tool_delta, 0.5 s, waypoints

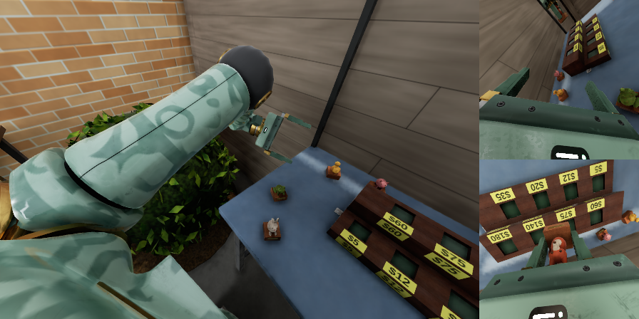R 540 287 76, -17 97 17, -59 -23 78, 46. L 182 308 402, 88 18 -45, -37 84 -38, 110. Base. Camera 1282, 0 68 73, 100 0 0

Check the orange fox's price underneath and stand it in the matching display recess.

R470357514523498498490
